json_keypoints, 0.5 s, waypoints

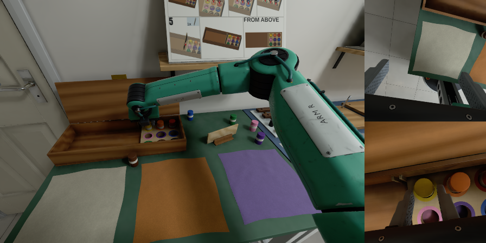R 688 25 67, 51 -2 -86, -5 -100 0, 36. L 481 345 357, 0 0 -100, 0 -100 0, 110. Base. Head -12 36. Camera 141 -16 462, 79 -17 -59, -21 -98 0
{"right": {"points": [627.5, 28.4, 170.2, 689.4, 53.3, 66.7, 686.8, -2.3, 66.7]}, "left": {"points": [481.4, 345.7, 477.4, 481.2, 280.5, 357.6, 481.1, 410.5, 357.3]}, "base": [0.0, 0.0, 0.000], "head": [-0.208, 0.627]}

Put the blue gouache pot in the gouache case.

{"right": {"points": [578.1, -37.3, 217.3, 638.1, -5.8, 113.5, 638.6, -67.8, 113.5]}, "left": {"points": [480.9, 345.5, 477.7, 480.7, 280.5, 357.7, 480.6, 410.5, 357.7]}, "base": [-0.1, 0.0, 0.000], "head": [-0.206, 0.628]}
